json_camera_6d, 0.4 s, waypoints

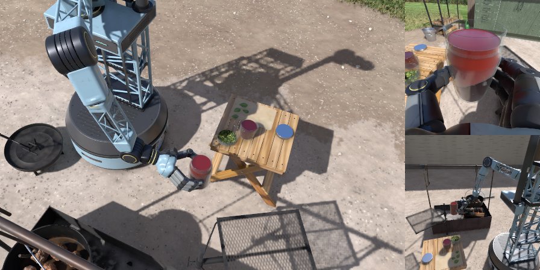R -18 151 1395, 91 34 23, -16 81 -56, 85, tips 0 -56 176, 30 51 178, 0 53 178, -30 51 178. Camera 1937, 7 -55 -83
{"arm": {"position": [-0.018, 0.151, 1.395], "rotation": [0.380, -0.473, -0.795, -0.159, 0.813, -0.560], "gripper": 0.085, "thumb": [0.000, -0.056, 0.176], "index": [0.030, 0.051, 0.178], "middle": [0.000, 0.053, 0.178], "ring": [-0.030, 0.051, 0.178]}}

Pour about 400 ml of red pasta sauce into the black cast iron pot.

{"arm": {"position": [-0.112, 0.186, 1.360], "rotation": [0.354, -0.425, -0.834, -0.363, 0.759, -0.541], "gripper": 0.070, "thumb": [0.000, -0.025, 0.171], "index": [0.030, 0.034, 0.176], "middle": [0.000, 0.034, 0.176], "ring": [-0.030, 0.034, 0.176]}}
